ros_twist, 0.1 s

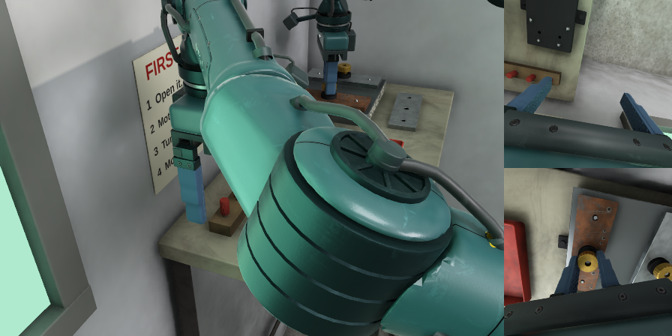R 543 -442 917, 0 0 -100, 41 -91 0, 28. L 521 82 1000, 0 0 -100, 0 100 0, 110. Base. Camera 284 493 1317, 37 -76 -53, -91 -41 -3

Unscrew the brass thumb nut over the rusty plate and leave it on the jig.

right_twist: {linear: {x: 0.000, y: 0.000, z: 0.000}, angular: {x: 0.02, y: 0.01, z: 2.02}}
right_gripper: {position: 0.000}
left_twist: {linear: {x: 0.000, y: 0.000, z: 0.000}, angular: {x: 0.00, y: 0.00, z: 0.00}}
left_gripper: {position: 0.110}
cmd_vel: {linear: {x: 0.000, y: 0.000}, angular: {z: 0.00}}
